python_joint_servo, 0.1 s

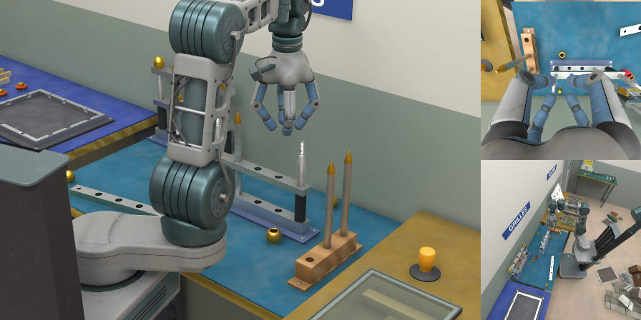R joints 69 -66 5 94 0 80 -33, 467 -174 1078, 0 0 -100, 86 51 0, 34, tips 0 -27 157, 26 0 157, 0 27 157, -26 0 157. Torso joints 582. Base. Camera -829 -721 1709, 80 40 -45, 45 -90 -1
arm.servo_j([1.203, -1.146, 0.088, 1.649, -0.007, 1.405, -0.582])
arm.gripper.move(0.034)
arm.move_thumb(0.000, -0.027, 0.157)
arm.move_index(0.026, 0.000, 0.157)
arm.move_middle(0.000, 0.027, 0.157)
arm.move_ring(-0.026, 0.000, 0.157)
torso.move(0.582)
base.move(0.000, 0.000, 0.000)

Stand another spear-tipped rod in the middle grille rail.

arm.servo_j([1.314, -1.140, 0.086, 1.663, 0.014, 1.396, -0.718])
arm.gripper.move(0.035)
arm.move_index(0.027, 0.000, 0.157)
arm.move_middle(0.000, 0.028, 0.157)
arm.move_ring(-0.027, 0.000, 0.157)
